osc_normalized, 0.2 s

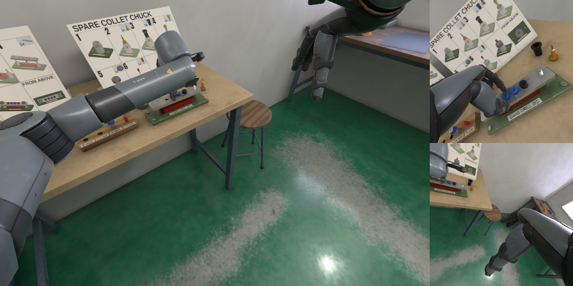R 498 -160 270, 0 0 -100, 100 0 0, 96, tips 17 -13 122, 29 106 123, 6 107 125, -18 107 121. L 724 207 77, 3 1 -100, -75 -66 -3, 13, tips 17 -26 123, 25 -67 125, 6 -44 75, -13 -41 66. Base. Camera 130 5 454, 69 5 -73, 7 -100 0

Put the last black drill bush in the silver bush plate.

[0.000, 0.000, 0.000, 0.000, 0.000, 0.000, -1.00, 0.000, 0.000, 0.000, 0.000, 0.000, 0.000, 0.000, 0.000, 0.000, 0.000, 0.000, 0.000, -0.007, 0.018, 0.102, 0.000, 0.000, 0.000, 0.67, 0.000, 0.000, 0.000, 0.002, -0.010, 0.000, 0.000, 0.000, 0.000, 0.000, 0.000, 0.000, 0.000, 0.000, 0.000]
